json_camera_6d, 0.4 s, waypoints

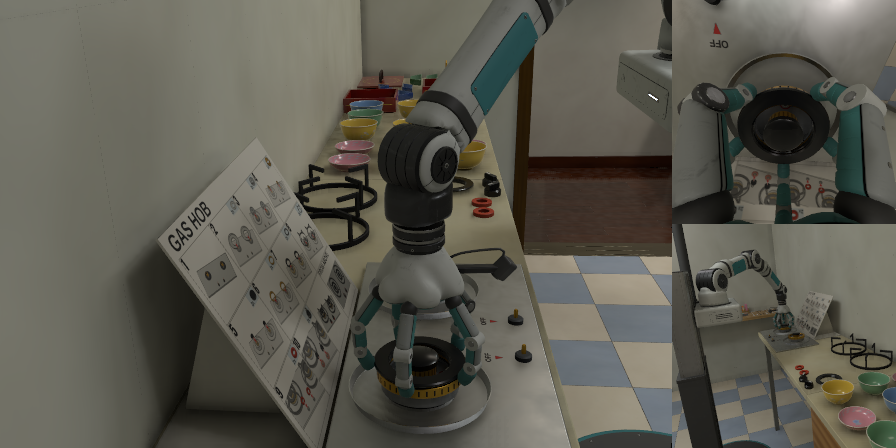R 102 163 860, 5 93 36, -83 24 -50, 106, tips 0 -62 147, 58 -19 147, 36 49 147, -36 49 147, -59 -20 147. Base. Camera 521, -4 -93 -35
{"arm": {"position": [0.102, 0.163, 0.860], "rotation": [0.553, 0.273, -0.787, -0.832, 0.236, -0.503], "gripper": 0.106, "thumb": [0.000, -0.062, 0.147], "index": [0.058, -0.019, 0.147], "middle": [0.036, 0.049, 0.147], "ring": [-0.036, 0.049, 0.147], "little": [-0.059, -0.020, 0.147]}, "base": [0.000, 0.000, 0.000]}

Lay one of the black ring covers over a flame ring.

{"arm": {"position": [0.102, 0.166, 0.861], "rotation": [0.553, 0.273, -0.787, -0.832, 0.236, -0.503], "gripper": 0.109, "thumb": [0.000, -0.063, 0.147], "index": [0.059, -0.019, 0.147], "middle": [0.036, 0.050, 0.147], "ring": [-0.037, 0.050, 0.147], "little": [-0.060, -0.020, 0.147]}, "base": [0.000, 0.000, 0.000]}
